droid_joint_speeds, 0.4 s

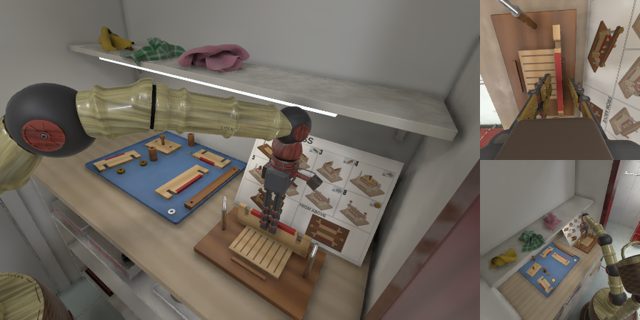R joints 28 38 9 54 -1 80 -128, 686 -351 90, -2 -1 -100, 98 18 -2, 39. Torso joints 18. Base. Camera 278 -572 554, 64 56 -52, 69 -72 6

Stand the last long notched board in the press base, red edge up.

[0.00, 0.01, 0.00, -0.01, 0.00, 0.01, 0.00, 0.41, 0.000, 0.000, 0.000, 0.000]
